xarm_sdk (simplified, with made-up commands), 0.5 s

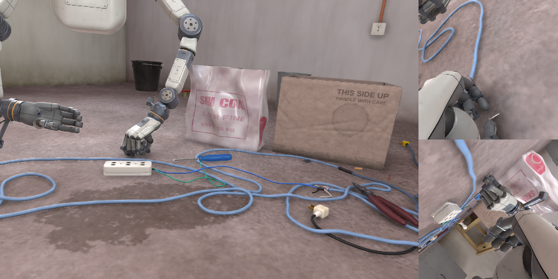R 391 -26 122, 74 67 3, -64 72 -28, 50, tips 15 14 124, 21 79 125, 4 79 125, -12 80 122, -27 82 109. L 287 166 -3, 0 -1 -100, -40 91 0, 6, tips 17 -32 107, 18 -63 108, 6 -43 74, -10 -40 66, -22 -40 58. Camera 1246 157 329, -93 25 -26, 24 97 7
right.set_servo_cartesian([390.8, -25.6, 122.2, -84.0, 73.8, -41.9])
right.set_gripper_position(442)
right.move_thumb(14.7, 14.2, 124.5)
right.move_index(21.0, 78.9, 125.1)
right.move_middle(4.1, 79.4, 124.8)
right.move_ring(-12.4, 80.1, 121.7)
right.move_little(-27.4, 81.8, 108.8)
left.set_servo_cartesian([286.6, 166.5, -3.3, -179.7, -0.4, -156.2])
left.set_gripper_position(55)
left.move_thumb(17.2, -31.8, 106.8)
left.move_index(17.9, -62.8, 108.0)
left.move_middle(6.2, -43.3, 74.0)
left.move_ring(-9.6, -39.7, 65.8)
left.move_little(-21.6, -40.2, 58.2)

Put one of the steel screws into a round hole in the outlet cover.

right.move_thumb(14.8, 14.0, 124.7)
right.move_index(21.0, 79.1, 125.1)
right.move_middle(4.1, 79.6, 124.8)
right.move_ring(-12.4, 79.9, 121.7)
left.set_servo_cartesian([285.6, 167.5, -3.7, -179.8, -0.3, -156.0])
left.set_gripper_position(54)
left.move_thumb(17.2, -31.5, 106.9)
left.move_index(17.3, -62.5, 107.7)
left.move_middle(6.1, -43.6, 74.4)
left.move_ring(-9.7, -40.3, 66.1)
left.move_little(-21.6, -39.2, 59.1)
